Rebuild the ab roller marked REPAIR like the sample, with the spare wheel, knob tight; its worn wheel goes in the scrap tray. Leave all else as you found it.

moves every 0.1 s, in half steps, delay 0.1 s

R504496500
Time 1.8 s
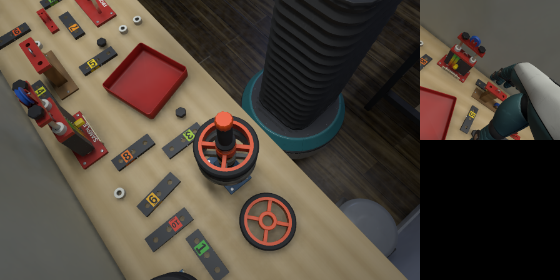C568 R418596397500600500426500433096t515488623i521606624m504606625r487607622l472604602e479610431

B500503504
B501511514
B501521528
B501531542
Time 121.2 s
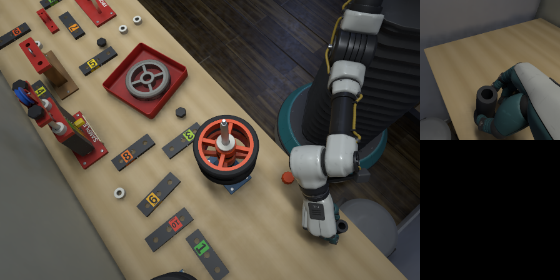C568 R560694263551586490481500402019t515522624i516570625m506543573r490540565l479539558e571651365

Rt500504500i500497500
Ri500495500
Rt500506500i500495500
Rt500505500i500496500
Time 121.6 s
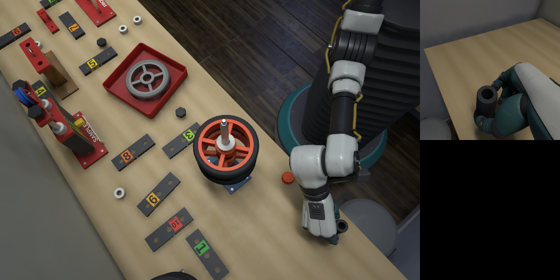C568 R560694263551586490480500402020t515522624i515572625m506543574r490540566l479539559e571651365

Ri500495500
Rt500501500i500495500
Rt500504499i500495499m500500499
Rt501513497i502488497m500500497r500500497l500501498
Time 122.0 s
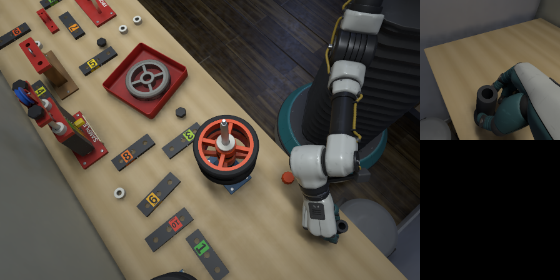C568 R560694263551586490480500402017t515524625i515569626m506543574r490540566l479539559e571651365

Rt502521494i503482494l500500497
Rt502522494i503481494m500500497r500500497
Rt502522494i502480494m500500497r500500497l501501498
Rm500500497r500500497l501501498
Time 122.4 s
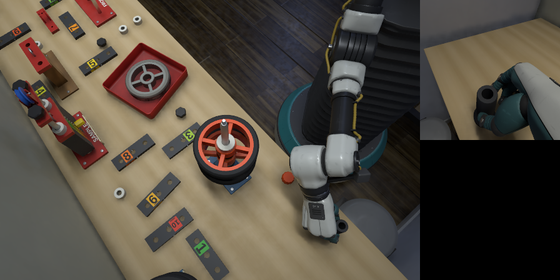C568 R560694263551586490480500402014t515526624i516568625m507543571r490540563l479539557e571651365

R501492502m500500497r500500497l501501498
R503478501m500500497r500500497l500500498
R500462504
R488446511500502500500i503479493m500500497r500501497l500500498
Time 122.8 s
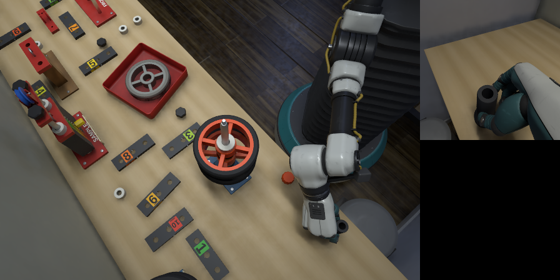C568 R560692263551586490480500402014t515527624i515568625m507543568r490540560l479540554e571651365

R472434520500504500500
R460420527500506500500
R454412532500506500500m500501498r500501498l500501499
R450408534500508500500
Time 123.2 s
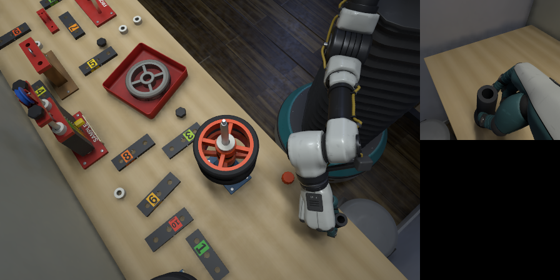C568 R554679266550586488477500403014t515526624i515568625m507543565r490541558l479540552e568652367

R449408535500508500500
R450408534500506500500m500501499r499502499l500501499
R449406532500506500500
R448406533500506500500
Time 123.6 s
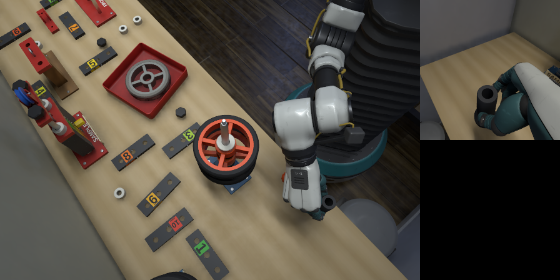C568 R543661273549586485472500404014t515526624i515568625m507545563r490542556l478541551e558651371

R449408535502506499500
R447408536500508500500
R448410533500508500500
R448408533500506500500
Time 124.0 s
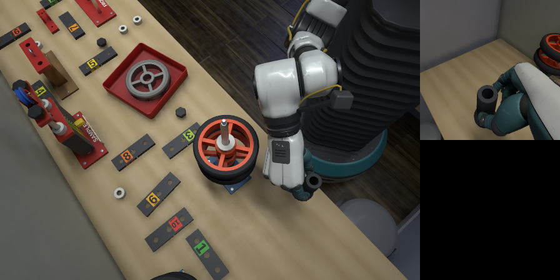C568 R531641281548586483467500406015t515526624i515568625m507545563r490543556l478542551e544645373

R449406535500506500500
R449410535500508500500
R447410536500508500500
R443412538500508500500
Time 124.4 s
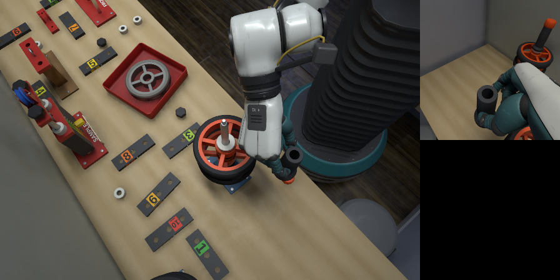C568 R519623288547586480462500408015t515526624i515568625m507545563r490543556l478542551e529635376

R442414539500510500500
R439422543500512500500
R437434544500514500500
R436458546500516500500
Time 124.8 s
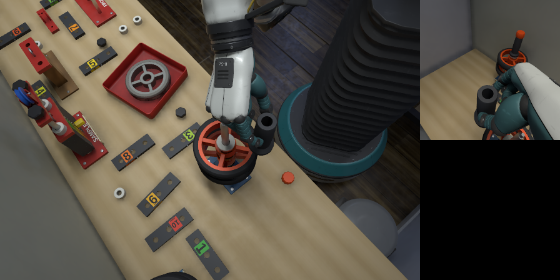C568 R506605296546586477455500411015t515526624i515568625m507545563r490543556l478542551e518622380

R442480543500518500500
R454498537500516500500
R469502526500512500500
R485500515
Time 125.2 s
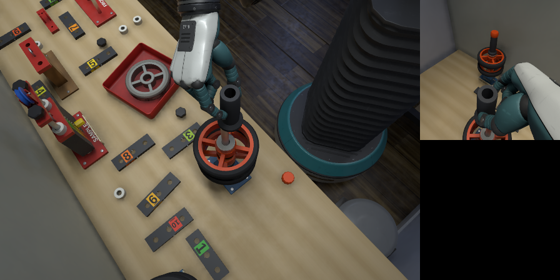C568 R493601304543586472445500417015t515526624i515568625m507545563r490543556l478542551e510616392

hold
hold
hold
hold
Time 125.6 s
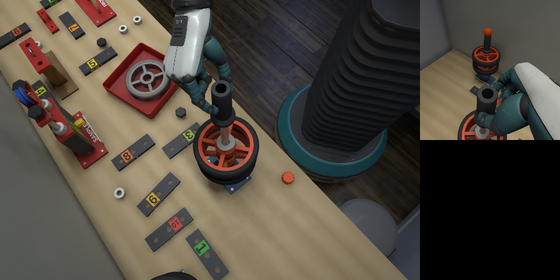C568 R491601306542586471442500418015t515526624i515568625m507545563r490543556l478542551e509615395

R503512501
R503528501
R504540503
R504542503
